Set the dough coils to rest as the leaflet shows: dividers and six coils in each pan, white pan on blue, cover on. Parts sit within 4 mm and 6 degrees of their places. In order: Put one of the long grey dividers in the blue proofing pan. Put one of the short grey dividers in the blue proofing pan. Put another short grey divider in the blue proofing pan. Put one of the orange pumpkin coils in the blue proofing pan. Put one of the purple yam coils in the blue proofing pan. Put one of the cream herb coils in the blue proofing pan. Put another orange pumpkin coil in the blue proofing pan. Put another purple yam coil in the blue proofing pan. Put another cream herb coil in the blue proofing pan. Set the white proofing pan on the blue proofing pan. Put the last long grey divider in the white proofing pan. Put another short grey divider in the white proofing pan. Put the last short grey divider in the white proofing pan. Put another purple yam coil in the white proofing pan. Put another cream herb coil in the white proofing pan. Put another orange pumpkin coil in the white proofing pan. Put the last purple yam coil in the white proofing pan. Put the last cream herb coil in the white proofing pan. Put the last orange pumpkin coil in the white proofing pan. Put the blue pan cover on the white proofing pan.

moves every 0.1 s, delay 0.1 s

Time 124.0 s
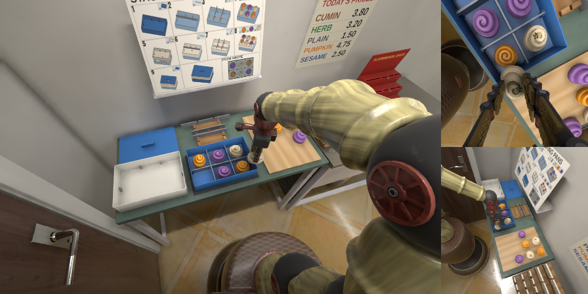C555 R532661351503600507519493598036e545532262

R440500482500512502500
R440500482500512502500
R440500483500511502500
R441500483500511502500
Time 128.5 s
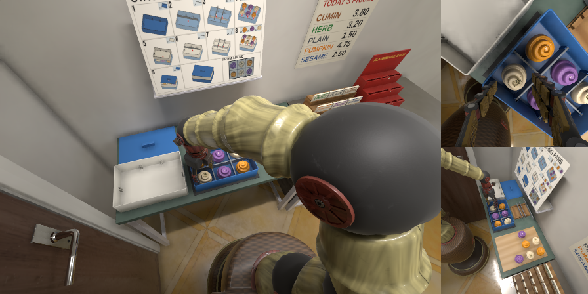C555 R481668336503600506547493588069e530535267

R462486478498482499500
R450495473497478499500
R446500472497476500500
R447502472497476501500
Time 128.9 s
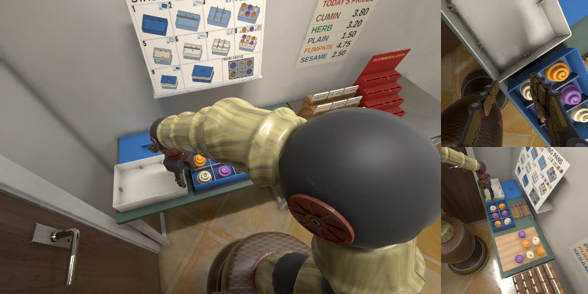C555 R464663328503600505521494598057e527534265

R448502471497476502500
R450503472497477502500
R454502474497478502500
R464501480497483502500
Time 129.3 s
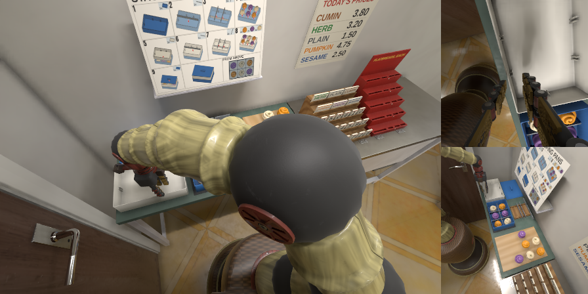C555 R442665316502600502487498599032e516537267

R475500487498489502500
R488499493499494501500
hold
hold
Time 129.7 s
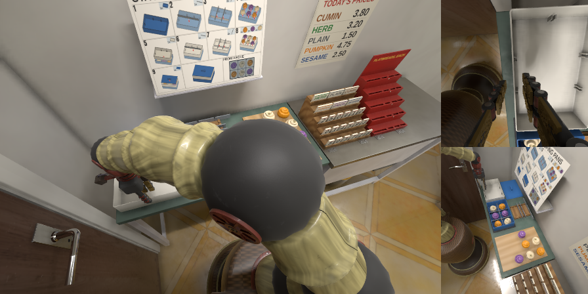C555 R433665311501600500472500596032e510539267

hold
R502510499500500501488
R502521499
R503527499500501501500
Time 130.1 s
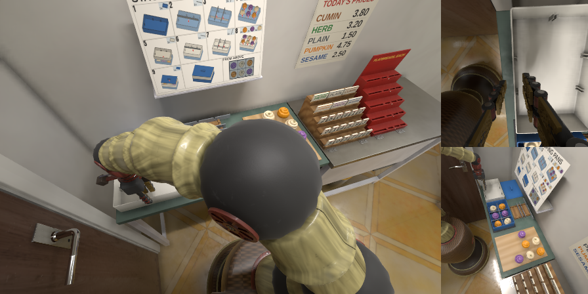C555 R433669311500600500472500596032e509540268

R502525500
R502522499
R501516499
R501508499
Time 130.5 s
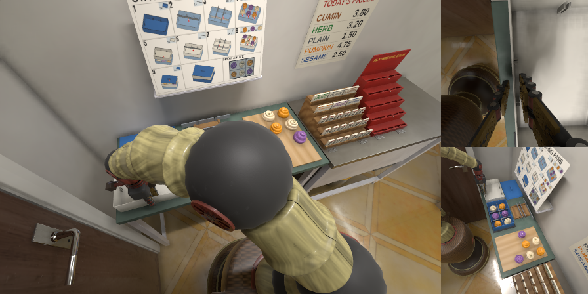C555 R434679311500600500473500596020e505543270

hold
hold
R501498499500500500480
hold
hold
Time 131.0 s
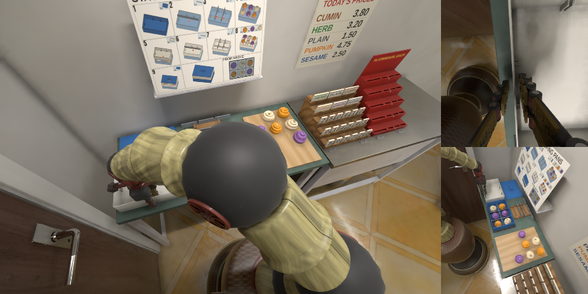C555 R434681311500600500473500596020e504544271

hold
hold
hold
hold
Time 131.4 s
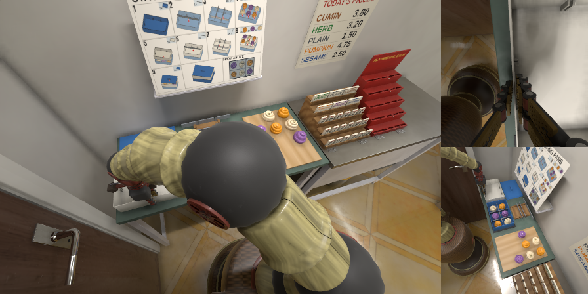C555 R434681311500600500473500596003e504544271

hold
hold
hold
hold
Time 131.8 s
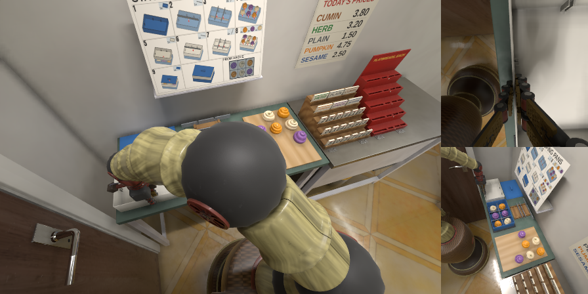C555 R434681311500600500473500596003e504544271

hold
R501490500
R501480500
R501468499
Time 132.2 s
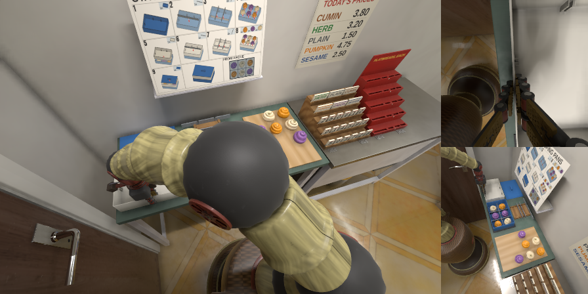C555 R434679311500600499473501596003e505544270

R502461499
R505457501
R511459504
R525470509
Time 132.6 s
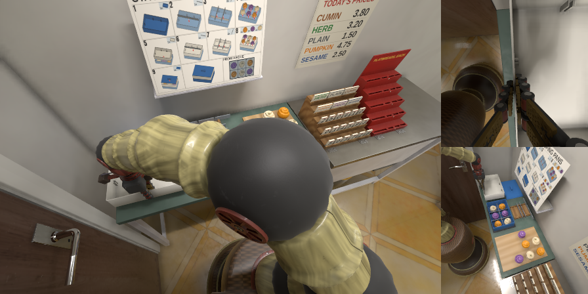C555 R435664312500600499473501596003e511539267

R540482514
R550492518
R552496519
R552499519
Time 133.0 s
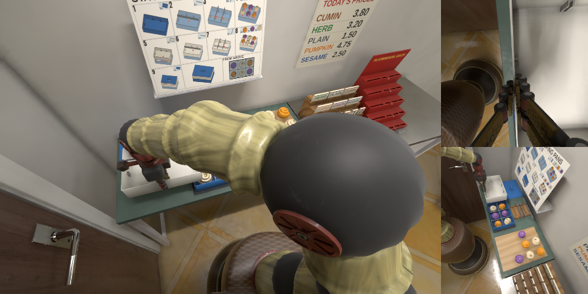C555 R452658318499600498473501596003e523534264

R551499519
R551499520502499499500
R552499520
R553499519
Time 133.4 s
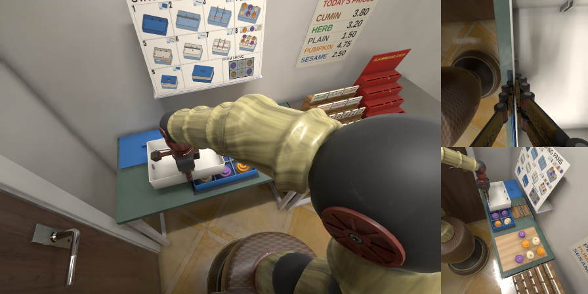C555 R473658327499600498472501596003e532532262

R553499519
R551499519
R548499518
R538499514
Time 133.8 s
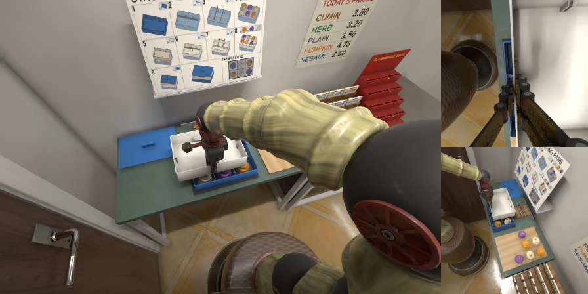C555 R495659335499600498472501596003e538532260

R527498510
R514498505
R505498501
hold
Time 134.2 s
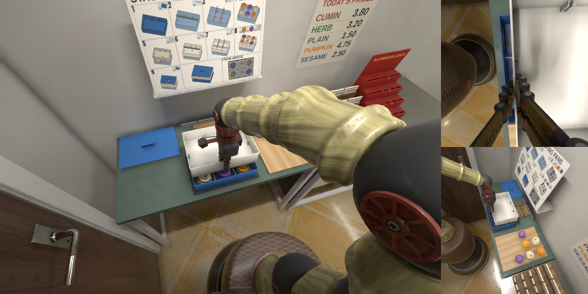C555 R504659339500600499472501596003e540532260

R500498499502500501500
hold
R501497499502500501500
hold
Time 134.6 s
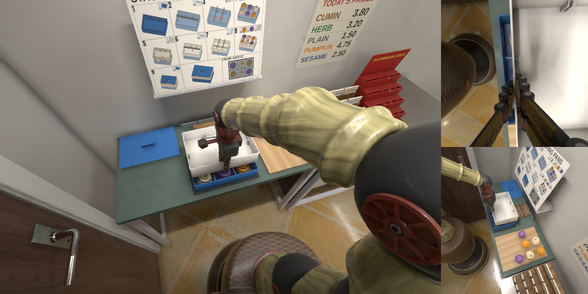C555 R504659339499600500472500596003e541531259

R502498499
R503500494503500501500
R503503488504499502500
R504504485505499503500
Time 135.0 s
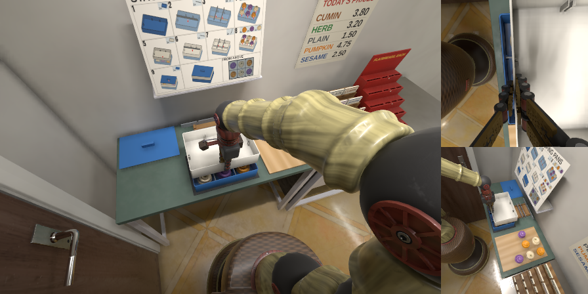C555 R505660337499600501472498596003e541531258

R504504486504499503500
R503505492
R501505497
R503504498
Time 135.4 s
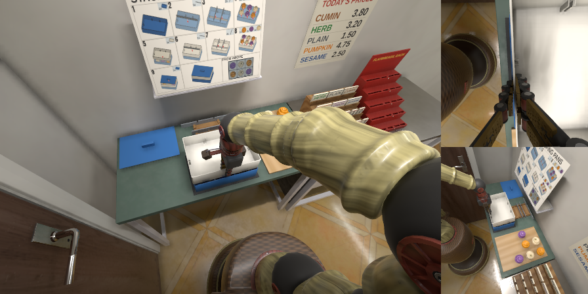C555 R506663333496600505471494595003e543531253

R505500497502500500500
R504498497501500500500
R501498499500500499500
R500500501499500498500
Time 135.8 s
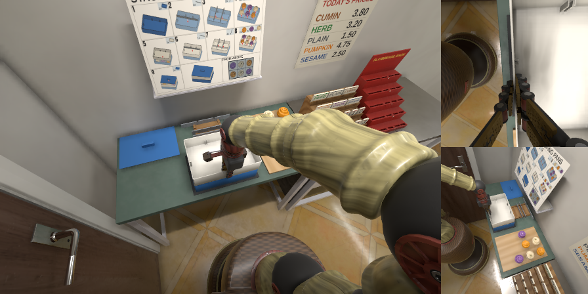C555 R507665332496600504471495595003e543532253

R499500501500500498500
R500499500499500499500
R501498500499500499500
hold
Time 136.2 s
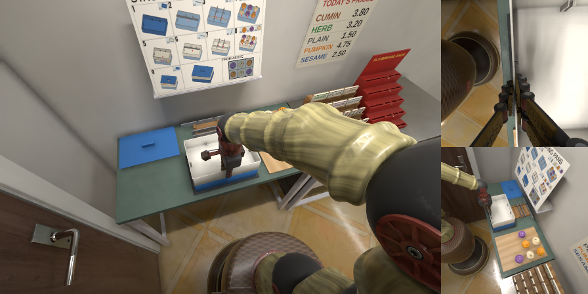C555 R506665333499600501471499596003e542532256

R500498500500500500500
hold
hold
R501499499499500500510
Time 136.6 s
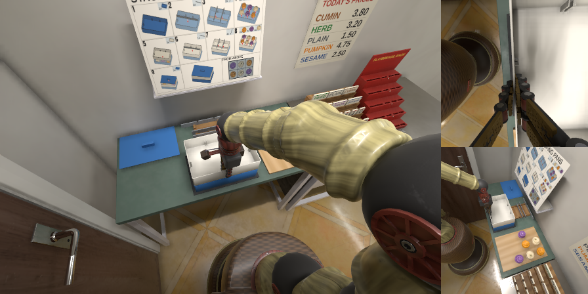C555 R506665333499600501471499596003e541532257

R501499499499500500509
hold
hold
hold
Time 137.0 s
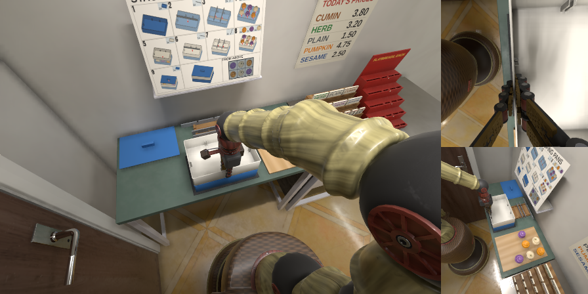C555 R506665333500600500471500596004e541532258

hold
hold
hold
R501497499
R501486499
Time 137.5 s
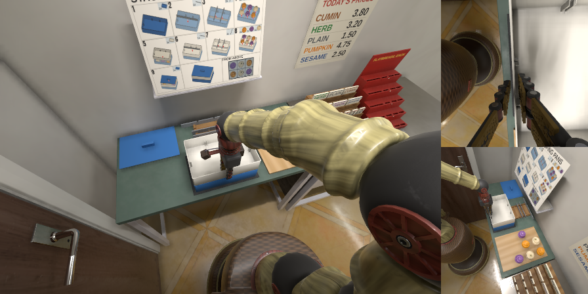C555 R506665333500600500471500596015e541532258

R501473499
R501460501501500500500
R500455506502500500500
R494464524505500501500
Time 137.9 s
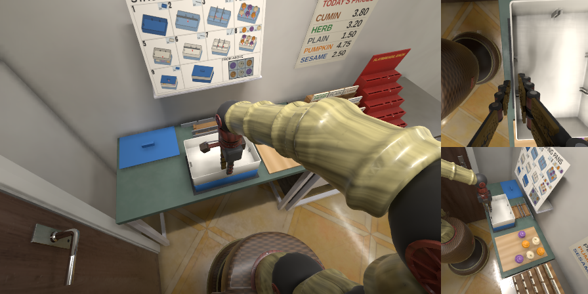C555 R506653334499600501471499596015e544530252

R488478543509500503500
R484492555512500504500
R483498559514500504500
R483500560515501504500
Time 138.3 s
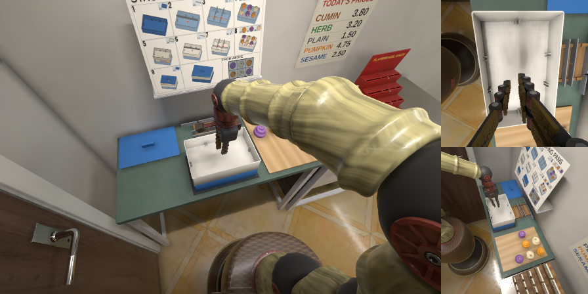C555 R500646352495599514471485595015e543530255

R483499560515501505500
R483500560516500505500
R484501560516500505500
R484504558515500505500
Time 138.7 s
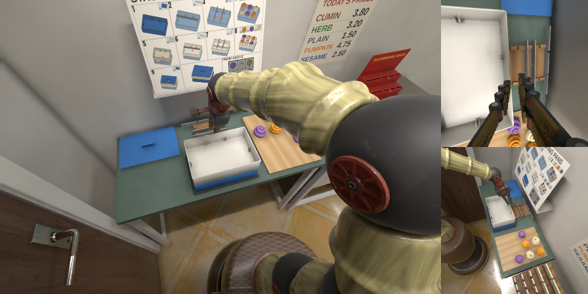C555 R493646378490593534473464590015e538533267

R484508556514500504500
R486517547510500503500
R489525537507500502500
R492532529
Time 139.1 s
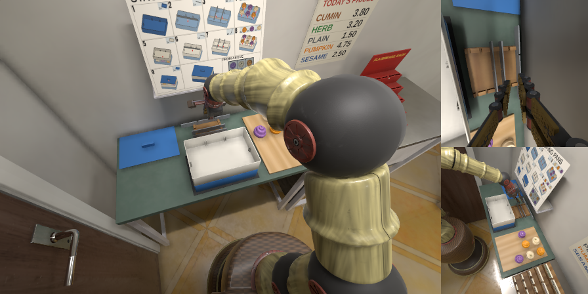C555 R486652400485587547476450583015e532538281

R494535525
R495538523
R495537521
R496531517
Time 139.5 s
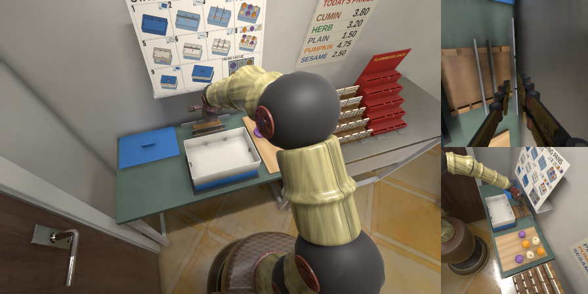C555 R483668411485586549476449582015e527546295

R497522512
R499511505
hold
hold
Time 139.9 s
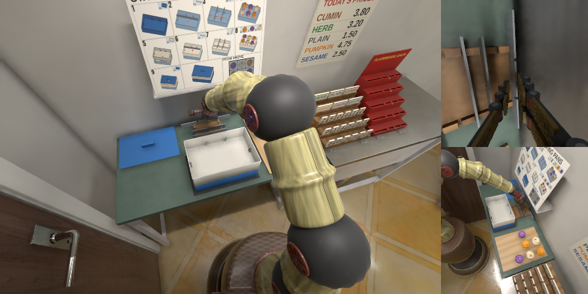C555 R482676415485586550476448582015e524553303

R501498499
hold
R500501502
R499505504501500500500
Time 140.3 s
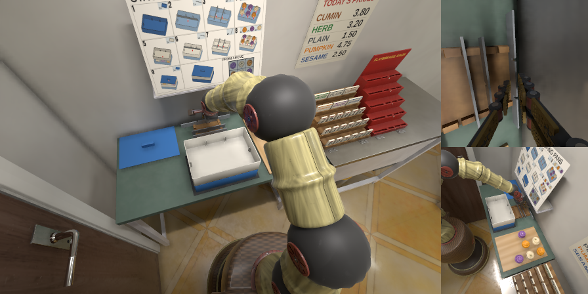C555 R482676415485585550476448582015e524553303

R498508506
R498508506
R499507505
R500507504
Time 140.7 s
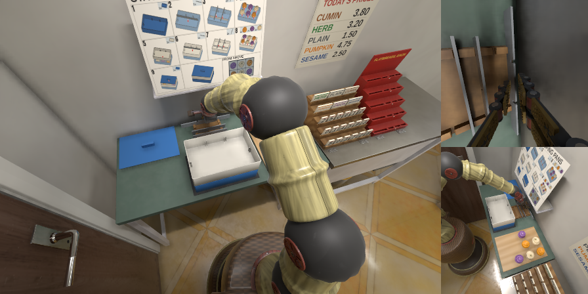C555 R481680418485585550476447582015e522556306

R500505502501500501485
R501501499
R502498496500500500500
hold
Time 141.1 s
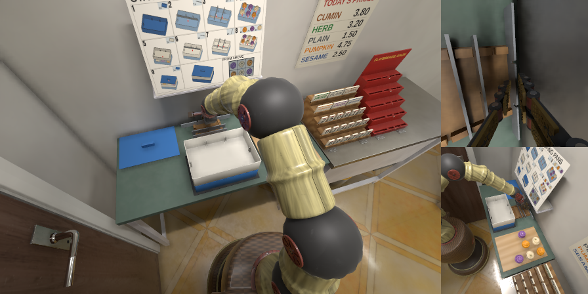C555 R480682419485585551476447581015e522557307

hold
hold
hold
hold
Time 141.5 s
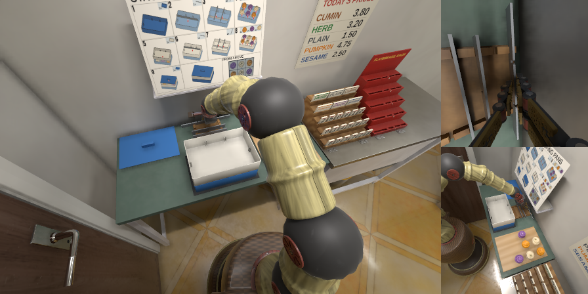C555 R480682419485585550476447581006e522557307

R501492496
R503483491
R505469483
R507457477
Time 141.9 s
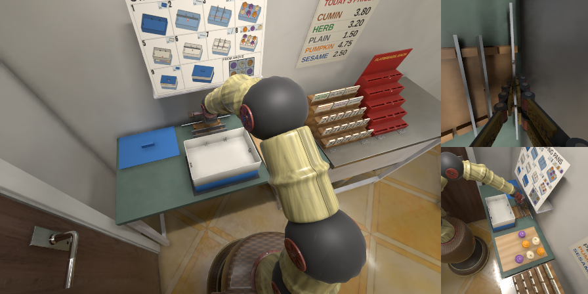C555 R481679415485585550476448582003e523555304

R509457474
R508458475
R508457474
R509457471498500499500
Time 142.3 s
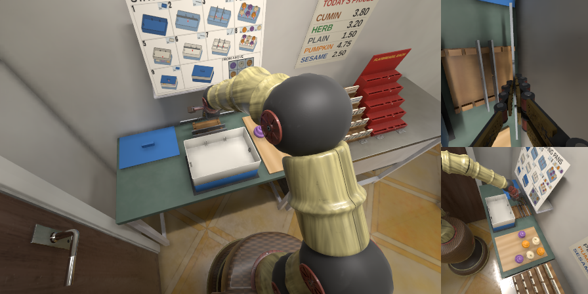C555 R484661406485584551476446581003e528545292

R511460465495500499500
R513467459491500498500
R515480452486500496500
R516492447482500495500
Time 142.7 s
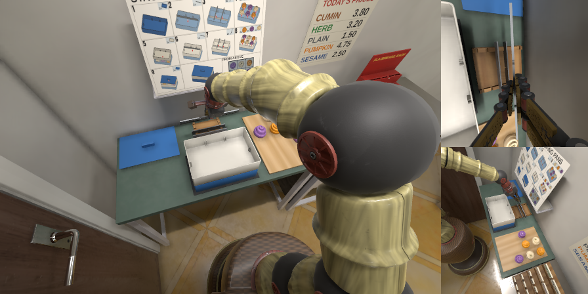C555 R489646391486589544475454585003e534536276

R516500446480500494500
R517503447480500494500
R516503450480500495500
R515502453481500495500
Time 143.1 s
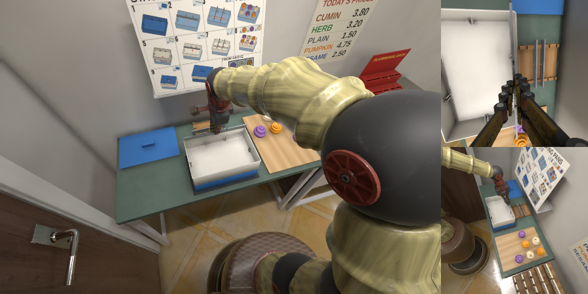C555 R496646369494598520472480594003e537533269

R512502463485500496500
R508501474490500497500
R504500486494500498500
hold
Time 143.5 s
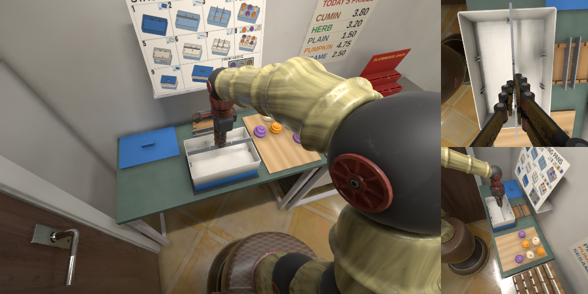C555 R500647355499600502472498596003e538532267

hold
R501498499
hold
hold
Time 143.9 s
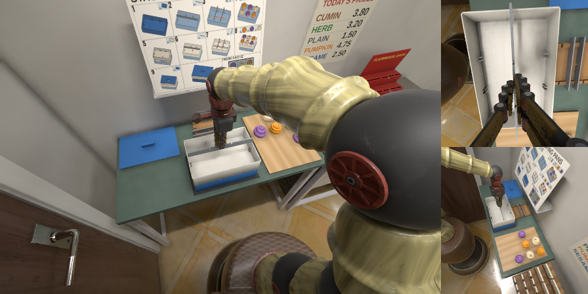C555 R500647355500600500472500596003e537532268

hold
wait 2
R502498499501500498500
R502498499501499496500
R501502499
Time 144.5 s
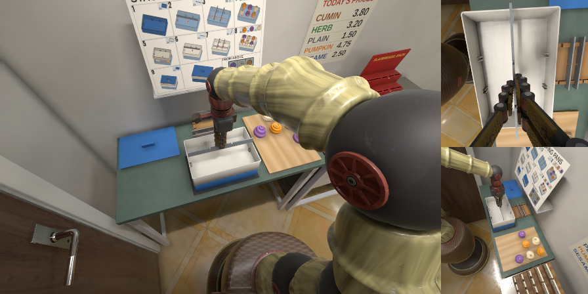C555 R500647355501600500472500596003e537532268

R501505499
R500505498500500499500
R498503498
R498503498500500501500
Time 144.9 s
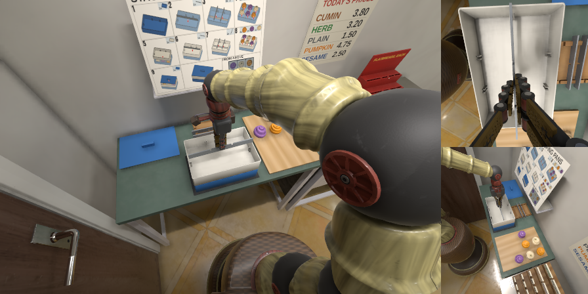C555 R500649354504600501471500596003e536532269

R500506499500500503500
R502512499499500503500
R503517499499500503500
R503517499
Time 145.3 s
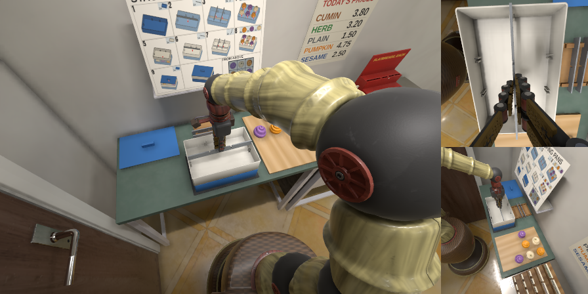C555 R499653354501600500471500596003e536533270

R502515499
R501514499
R500514499
R501512499
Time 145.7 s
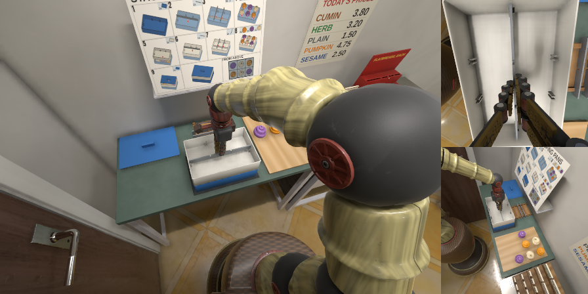C555 R500661354500600500471500596003e535535273

R501509499
R501504499
hold
hold
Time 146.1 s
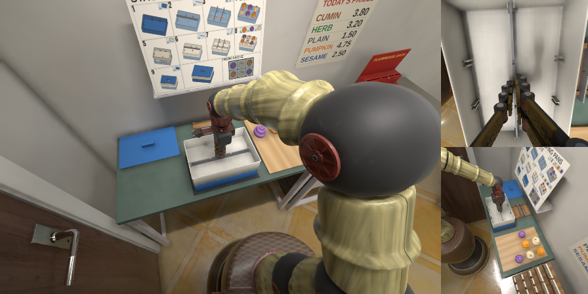C555 R500665354500600500471500596003e534536275

R501499499
R501499499500500500510
R501499499500500500509
hold
hold
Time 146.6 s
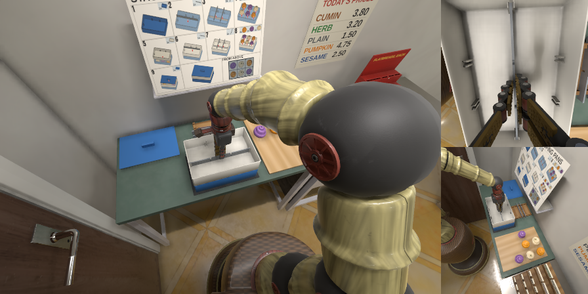C555 R500665354500600500471500596008e534536275

hold
hold
R501496499
R501486499
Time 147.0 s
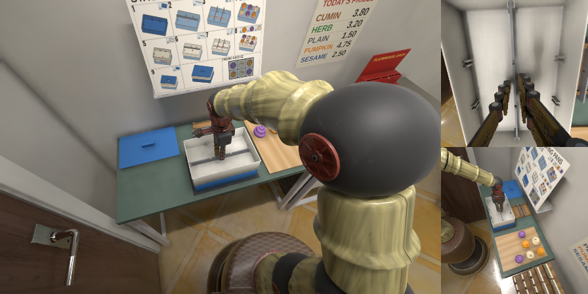C555 R500665354500600500471500596015e534536275

R501474500
R498462504501500501500
R494458511502500501500
R485468528505500501500
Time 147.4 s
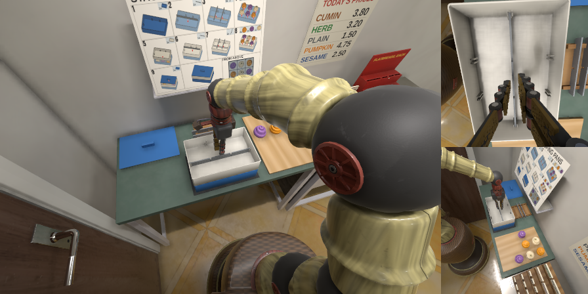C555 R499653356499600501471499596015e536534271

R477485543508500502500
R472495552510501503500
R472499553510501504500
R475507547510500503500
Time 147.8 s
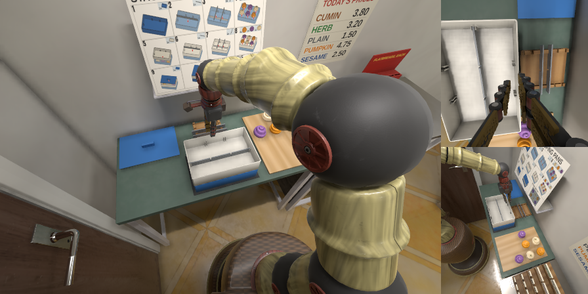C555 R489647374496599512472487595015e533535277

R479517541509500503500
R485528530506500502500
R492537520
R496542513502500501500
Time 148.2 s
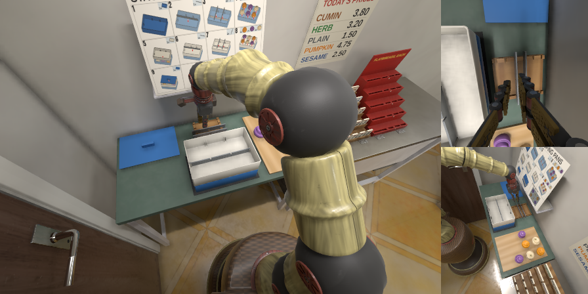C555 R480656390494598521472478594015e526541289

R498540510
R499533506
R500525504
R500513502
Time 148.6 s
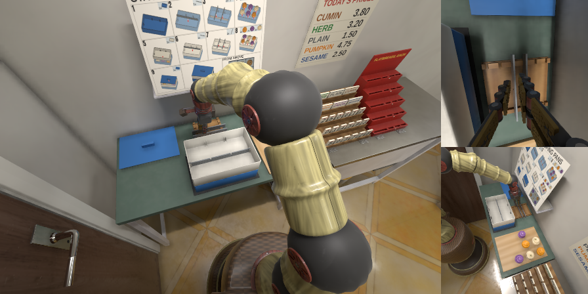C555 R479672394493597522473477594015e522548298

hold
hold
hold
R501504500
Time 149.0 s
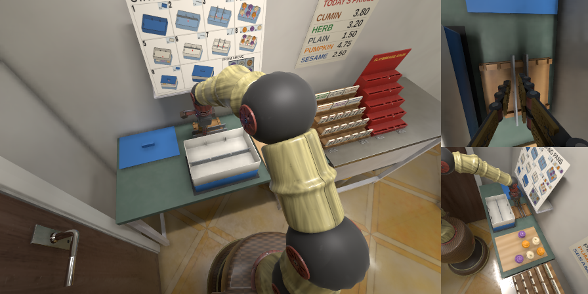C555 R479675395493597522473477593015e521549300

R501510501500499500500
R500512501
R500509502501500500500
R500507502
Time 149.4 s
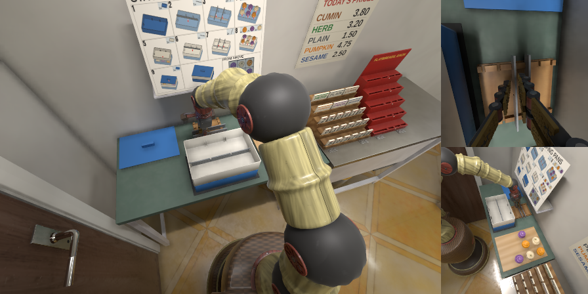C555 R479679395493597522472477593015e521551301

R500507501500500500485
R501504499
R502500497
hold
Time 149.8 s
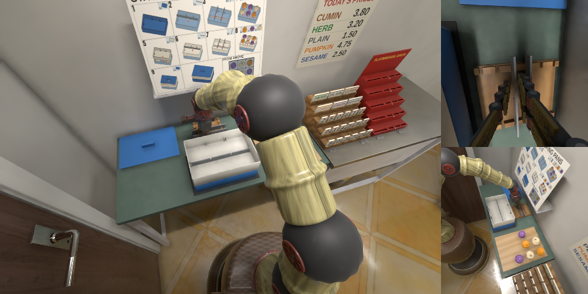C555 R479682396493597522472477593014e520553303

R501498497
hold
hold
hold
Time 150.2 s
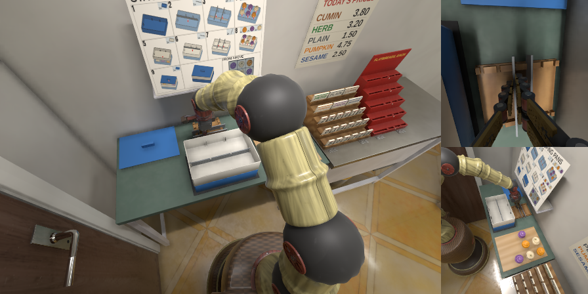C555 R479682395493597522472477593004e520552303

hold
R501491496
R502482494
R503469491
